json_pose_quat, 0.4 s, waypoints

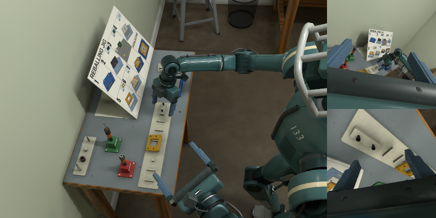R 562 -235 67, 18 28 -94, -81 59 2, 87. L 425 190 446, 66 -75 -7, -70 -65 30, 110. Base. Camera 325 569 1240, 16 -55 -82, -98 -16 -9
{"right": {"position": [0.562, -0.235, 0.067], "rotation": [0.145, -0.445, 0.879, 0.088], "gripper": 0.087}, "left": {"position": [0.425, 0.190, 0.446], "rotation": [0.371, 0.705, -0.195, 0.572], "gripper": 0.110}, "base": [0.000, 0.000, 0.000]}

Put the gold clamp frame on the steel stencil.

{"right": {"position": [0.568, -0.190, 0.066], "rotation": [0.162, -0.718, 0.676, -0.010]}}
